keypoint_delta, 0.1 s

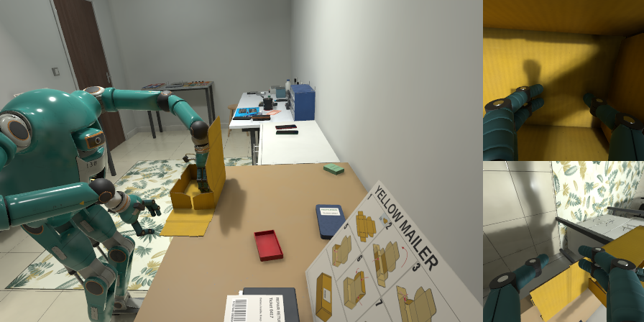R -342 543 790, 31 81 49, 9 -54 84, 45, tips 0 -31 146, 12 30 147, -12 31 147. L -185 538 1034, -1 100 -1, 10 1 99, 60, tips 0 39 146, 12 -39 147, -12 -38 147. Base. Camera 1357, -3 39 92, 100 7 0

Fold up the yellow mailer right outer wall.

R481543501535490493534482499t500500500i500501500m500500500 L501514502499499509497500493t500504501i500501500m500491501 B500500500
